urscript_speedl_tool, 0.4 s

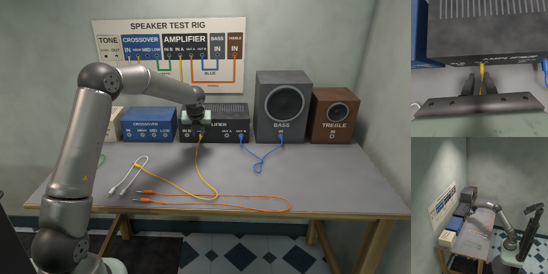R -46 555 1014, 2 88 47, 100 0 -3, 23. Base. Camera 1431, -1 49 87, 100 3 0

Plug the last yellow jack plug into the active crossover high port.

speedl(in_tool([-0.086, -0.175, -0.058, 0.35, -0.11, -0.68]), a=5)
rq_move(209)
set_base([0.000, 0.000, 0.000])
